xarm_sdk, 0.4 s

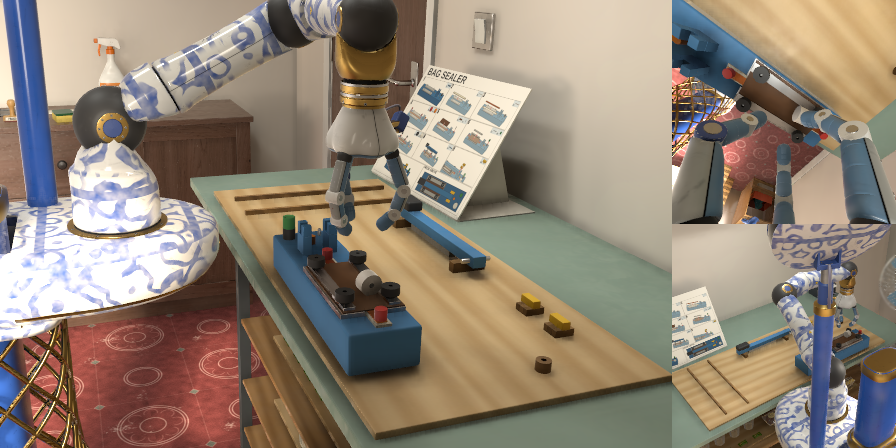R 348 -354 171, -1 1 -100, 8 -100 -1, 45, tips 0 -31 147, 26 15 146, -26 15 147. Base. Camera 12 -1195 470, 32 89 -32, 94 -33 2
arm.set_servo_cartesian([348.1, -353.6, 170.7, -179.5, 0.3, 4.7])
arm.set_gripper_position(268)
arm.move_thumb(0.0, -30.9, 147.0)
arm.move_index(26.0, 14.9, 146.5)
arm.move_middle(-26.4, 14.9, 146.9)
base.move(0.0, 0.0, 0.0)

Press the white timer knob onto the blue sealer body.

arm.set_servo_cartesian([351.3, -370.5, 145.2, -179.5, 0.3, 5.7])
arm.set_gripper_position(279)
arm.move_thumb(0.0, -30.8, 146.8)
arm.move_index(27.0, 15.7, 146.4)
arm.move_middle(-27.9, 15.7, 146.7)
